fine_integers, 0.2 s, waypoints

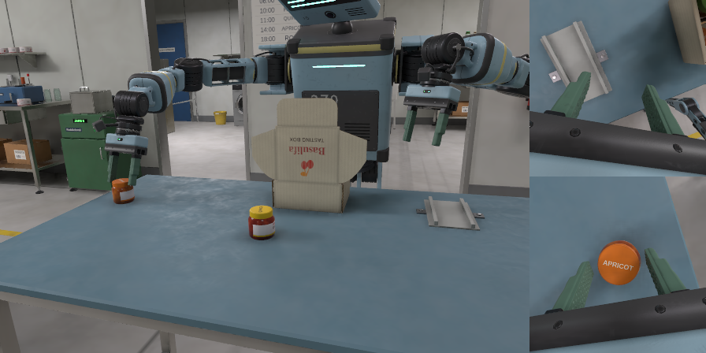R 657 -504 61, 33 -5 -94, -16 -99 0, 66. L 517 253 169, 23 -16 -96, -57 -82 0, 66. Base. Camera 1516 198 355, -91 -31 -28, -31 95 -3
65724,-50361,6133,30625,-2441,5213,6573,51705,25288,16898,28921,-8986,4131,6556,0,0,0

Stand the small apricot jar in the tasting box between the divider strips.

65809,-50405,6131,30544,-2421,5284,3773,51700,25289,16905,28920,-8986,4133,6556,7,-6,-1
